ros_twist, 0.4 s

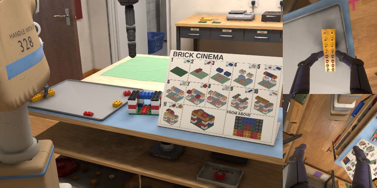R 375 -163 410, 0 0 -100, 0 100 0, 126, tips 0 -74 146, 0 74 147. L -53 589 30, 0 0 -100, -71 71 0, 29, tips 0 22 146, 0 -23 147. Base. Camera 362 -989 594, 3 93 -36, 100 -6 -5

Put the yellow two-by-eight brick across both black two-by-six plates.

right_twist: {linear: {x: 0.000, y: 0.000, z: 0.000}, angular: {x: 0.00, y: 0.00, z: 0.00}}
right_gripper: {position: 0.126}
right_thumb: {thumb_x: 0.000, thumb_y: 0.000, thumb_z: 0.000}
right_index: {index_x: 0.000, index_y: 0.000, index_z: 0.000}
left_twist: {linear: {x: 0.140, y: -0.074, z: 0.072}, angular: {x: 0.00, y: 0.00, z: -0.28}}
left_gripper: {position: 0.010}
left_thumb: {thumb_x: 0.000, thumb_y: -0.062, thumb_z: -0.034}
left_index: {index_x: 0.000, index_y: 0.088, index_z: -0.057}
cmd_vel: {linear: {x: 0.000, y: 0.000}, angular: {z: 0.000}}
